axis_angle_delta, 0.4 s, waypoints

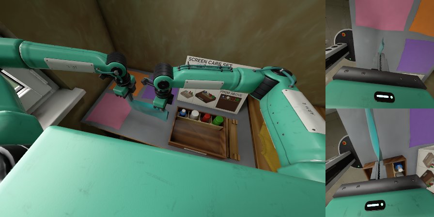R 414 75 185, 0 1 -100, 99 -15 -1, 2. L 442 259 185, -1 0 -100, 99 -15 -1, 2. Base. Head 12 57. Camera 123 16 654, 53 11 -84, 20 -98 0

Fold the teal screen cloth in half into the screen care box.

right position: 0.0 -0.2 0.4; gripper: 0.0
left position: 0.0 -0.2 0.4; gripper: 0.1
base: 0.0 0.0 0.0
head: -0.1 0.0
